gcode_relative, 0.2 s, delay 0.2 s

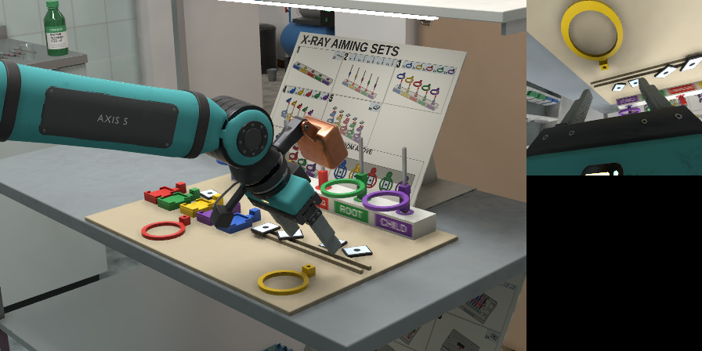R 559 142 65, 55 17 -82, -30 95 0, 83. Camera 92 -961 545, 32 90 -31, 94 -35 -4

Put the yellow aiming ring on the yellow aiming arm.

G91 G1 X-6.8 Y-3.4 Z-1.9 A0.2 B-0.2 C-0.4 S82.8
